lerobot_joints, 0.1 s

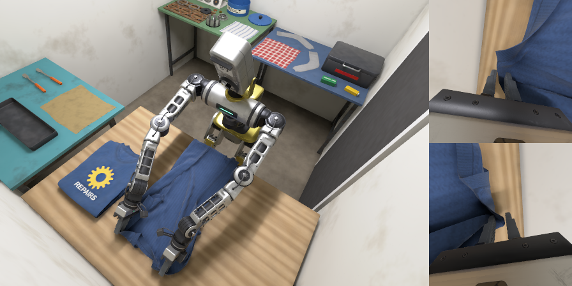R joints 82 2 -106 28 70 -35 -48, 758 -100 815, 73 3 -68, 68 4 73, 22. L joints 76 4 -78 22 53 -37 -61, 771 155 815, 74 -1 -67, -67 0 -74, 19. Torso joints 316. Base. Camera 819 322 1841, -53 -27 -80, -55 83 8
{"right_j1.pos": 82.3, "right_j2.pos": 1.8, "right_j3.pos": -105.6, "right_j4.pos": 28.0, "right_j5.pos": 70.0, "right_j6.pos": -35.0, "right_j7.pos": -48.5, "right_grip.pos": 20, "left_j1.pos": 76.3, "left_j2.pos": 4.3, "left_j3.pos": -77.6, "left_j4.pos": 22.4, "left_j5.pos": 53.1, "left_j6.pos": -37.2, "left_j7.pos": -60.9, "left_grip.pos": 17, "t1.pos": 315.5, "forward.pos": 0.0, "left.pos": 0.0, "turn_left.pos": 0.0}

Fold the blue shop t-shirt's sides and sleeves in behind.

{"right_j1.pos": 82.9, "right_j2.pos": 1.7, "right_j3.pos": -105.6, "right_j4.pos": 27.7, "right_j5.pos": 68.8, "right_j6.pos": -33.7, "right_j7.pos": -47.5, "right_grip.pos": 20, "left_j1.pos": 76.8, "left_j2.pos": 5.7, "left_j3.pos": -78.4, "left_j4.pos": 25.8, "left_j5.pos": 50.8, "left_j6.pos": -37.6, "left_j7.pos": -57.4, "left_grip.pos": 20, "t1.pos": 315.5, "forward.pos": -0.1, "left.pos": 0.0, "turn_left.pos": 0.0}
